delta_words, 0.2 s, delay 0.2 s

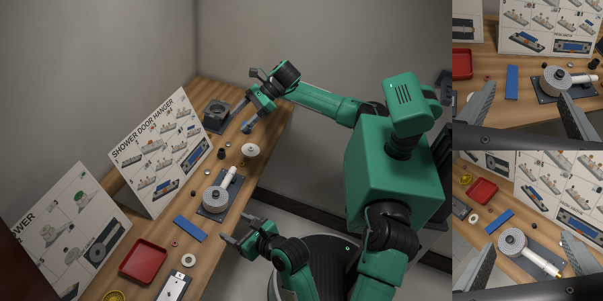R 85 784 884, -66 68 -30, -34 8 94, 80. L 69 884 541, -60 46 65, 70 -9 71, 76. Camera 1100, 4 72 69, 100 -5 0

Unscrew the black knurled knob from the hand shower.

R left 26 down 73 near 47 tipaway 4 cw 7 tipright 17 close 13 L left 4 down 25 away 6 tipnear 7 ccw 15 tipright 8 close 15
